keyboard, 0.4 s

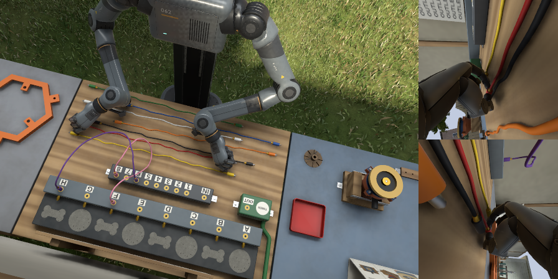R -447 1229 551, -73 65 18, -40 -19 -90, 0, tips 16 34 107, 25 58 109, 6 44 67, -13 41 60. L 203 1226 395, 75 66 -9, 4 8 100, 1, tips 16 -33 107, 25 -57 110, 6 -44 68, -13 -40 60. Base. Camera 1236, 8 92 37, 100 -9 0

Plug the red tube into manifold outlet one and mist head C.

R> d10 r22 w42 x1 thumb 0 -8 5 index 1 7 5 middle 0 0 -3 ring 0 2 -3 L> d8 r20 w36 x1 thumb -2 9 5 index 0 -8 6 middle 0 0 -4 ring 0 -2 -3
